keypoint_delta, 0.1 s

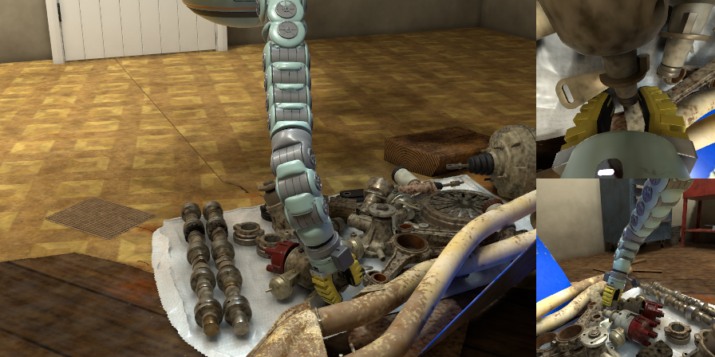R 135 697 1211, 39 92 11, 71 -37 60, 35. Camera 741, 0 36 93, 100 1 0

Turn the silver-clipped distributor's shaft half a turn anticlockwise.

R501501502503499503496503497
